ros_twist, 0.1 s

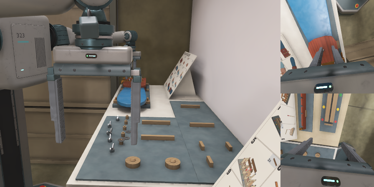R 642 -419 177, 0 0 -100, -96 -28 0, 128. L 341 601 103, 0 2 -100, -99 -14 0, 38. Base. Camera 837 -777 360, -29 93 -24, 95 30 2

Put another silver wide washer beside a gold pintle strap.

right_twist: {linear: {x: 0.000, y: 0.000, z: 0.000}, angular: {x: 0.00, y: 0.00, z: 0.00}}
right_gripper: {position: 0.128}
left_twist: {linear: {x: 0.078, y: -0.227, z: -0.015}, angular: {x: 0.00, y: -0.01, z: 0.24}}
left_gripper: {position: 0.038}
cmd_vel: {linear: {x: 0.000, y: 0.000}, angular: {z: 0.00}}
